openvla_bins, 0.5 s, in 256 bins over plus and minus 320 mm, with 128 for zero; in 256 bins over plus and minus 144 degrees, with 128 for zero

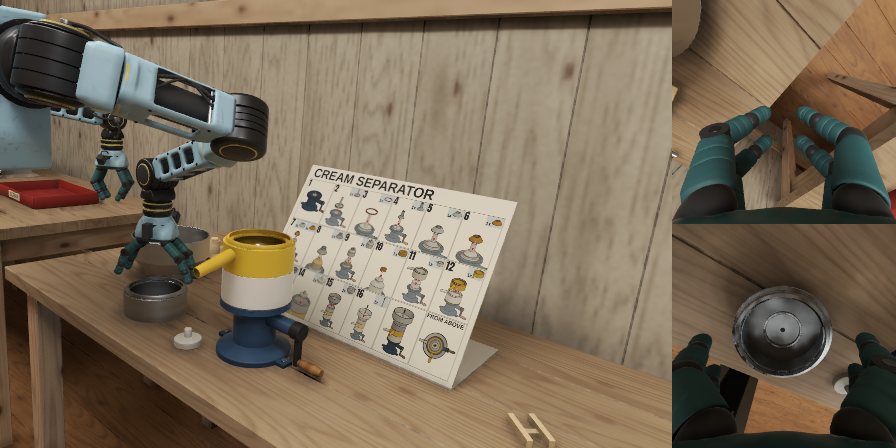R -389 109 1106, -9 97 22, 98 12 -13, 112, tips 19 -79 123, 19 79 123, -19 80 123, -19 -79 123. L -655 -85 1492, -9 97 22, -100 -8 -5, 26, tips 19 21 131, 19 -21 131, -19 -21 131, -19 21 131. Base. Camera 473, 9 -97 -22

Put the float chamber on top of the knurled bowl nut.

126 142 131 128 128 128 255 128 128 128 128 128 128 128 128 128 128 128 128 128 128 128 128 128 128 58 128 128 128 128 128 128 128 128 128 128 128 128 128 128 128
